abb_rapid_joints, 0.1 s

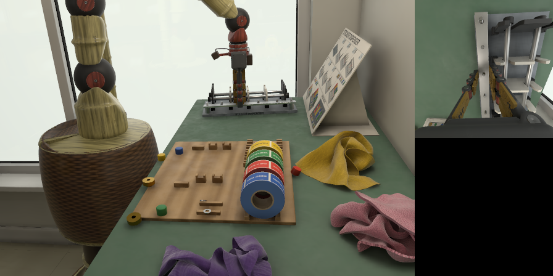R joints -31 2 29 103 -1 46 20, 449 248 52, -1 -1 -100, -19 98 -1, 25. Torso joints 91. Camera 690 -1101 450, -25 90 -36, 97 24 -7
MoveAbsJ [-30.8,2.5,29.5,102.8,-0.5,45.8,20.2], vmax, fine, tool0;
g_MoveTo 25.3;
Set_torso [91.3];

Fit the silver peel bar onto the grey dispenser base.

MoveAbsJ [-30.8,2.4,29.5,102.9,-0.5,45.8,20.1], vmax, fine, tool0;
g_MoveTo 36.5;
